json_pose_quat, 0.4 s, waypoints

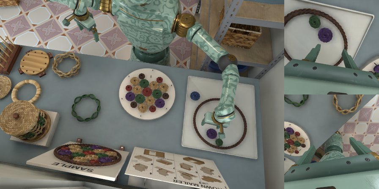R 397 -210 281, 1 0 -100, -33 -94 0, 110. L 571 547 82, 0 -1 -100, 15 -99 1, 69. Base. Camera 965 332 1140, -37 -16 -92, -37 93 -1
{"right": {"position": [0.397, -0.210, 0.281], "rotation": [0.002, -0.986, 0.166, -0.003], "gripper": 0.110}, "left": {"position": [0.571, 0.547, 0.082], "rotation": [0.007, 0.997, 0.073, -0.002], "gripper": 0.069}, "base": [0.000, 0.000, 0.000]}

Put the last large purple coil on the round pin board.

{"left": {"position": [0.591, 0.580, 0.045], "rotation": [0.000, 0.997, 0.074, 0.001]}}
